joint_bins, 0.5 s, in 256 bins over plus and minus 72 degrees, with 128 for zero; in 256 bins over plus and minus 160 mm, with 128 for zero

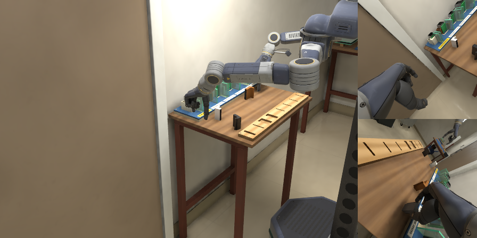R joints 48 66 -92 75 103 -63 -86, 508 -148 61, 20 4 -98, -18 98 0, 15, tips 15 25 125, 15 66 126, 6 43 74, -10 40 66, -22 39 59. L joints 103 89 -96 83 115 -55 -45, 390 539 180, 0 0 -100, -96 26 0, 43, tips 15 -7 125, 15 -86 125, 6 -43 74, -10 -40 66, -21 -39 59. Torso joints 642. Base. Camera -464 1627 880, 59 -66 -46, -76 -65 -3

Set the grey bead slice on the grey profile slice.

134 130 127 139 121 136 145 0 128 135 126 129 121 125 128 128 125 128 128 125 129 129 126 128 128 128 128 128 128 128 115 128 128 128 128 128 128 128 128 128 128 128 128 128 128 128 128 128 128 128
